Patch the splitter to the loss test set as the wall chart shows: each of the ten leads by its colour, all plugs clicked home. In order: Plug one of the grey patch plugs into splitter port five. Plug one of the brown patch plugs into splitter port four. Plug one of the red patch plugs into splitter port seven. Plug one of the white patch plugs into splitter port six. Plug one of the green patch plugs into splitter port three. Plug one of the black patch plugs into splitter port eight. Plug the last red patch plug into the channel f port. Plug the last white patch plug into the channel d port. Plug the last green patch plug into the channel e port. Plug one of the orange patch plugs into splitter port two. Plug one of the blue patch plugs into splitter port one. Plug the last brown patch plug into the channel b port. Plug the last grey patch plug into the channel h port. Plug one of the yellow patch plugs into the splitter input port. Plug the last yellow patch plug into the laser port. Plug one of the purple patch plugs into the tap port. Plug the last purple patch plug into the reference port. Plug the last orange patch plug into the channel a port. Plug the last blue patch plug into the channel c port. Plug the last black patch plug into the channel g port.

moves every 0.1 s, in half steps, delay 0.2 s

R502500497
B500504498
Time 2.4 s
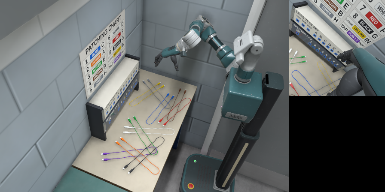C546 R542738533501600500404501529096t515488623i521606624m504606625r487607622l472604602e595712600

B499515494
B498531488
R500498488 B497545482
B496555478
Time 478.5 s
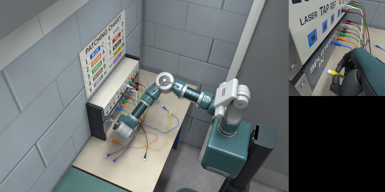C546 R472814490457586526541492591000t518536606i518556608m506545563r490543556l478542551e538736499

R484498511
hold
hold
hold
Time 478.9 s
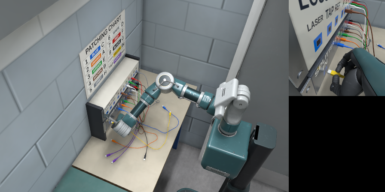C546 R469814492456586525541495591000t518536606i518556608m506545563r490543556l478542551e538736499

hold
hold
hold
hold
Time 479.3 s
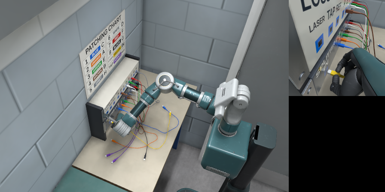C546 R469814492456586525541495591000t518536606i518556608m506545563r490543556l478542551e538736499

R500500500
R499502502e501514505
R497502501e504520509
R497502501e501520505
R496500500e498512499
R496498500e500506500
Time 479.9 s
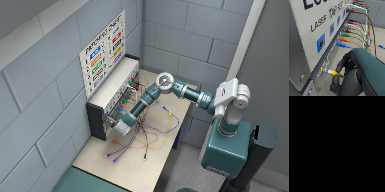C546 R469815493456586525541495591000t518536606i518556608m506545563r490543556l478542551e538738500

Rt501508496
hold
Rt502509495i502491495
Rt502510494i502490494
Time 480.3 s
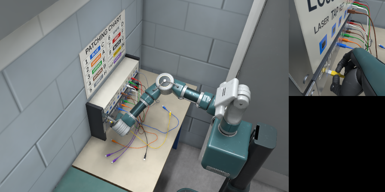C546 R468815493456586525541495591000t518536606i518556608m506545563r490543556l478542551e539740500

Rt502513493i502488493
R498496496t502514493i503487492
R497494493t502514492i501486491
R495494492
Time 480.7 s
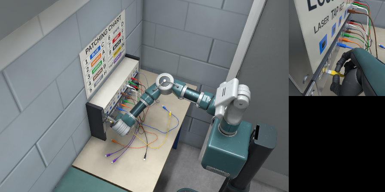C546 R468815493456586525541494591000t518536606i523556609m506545563r490543556l478542551e539740500

hold
hold
hold
R499498497
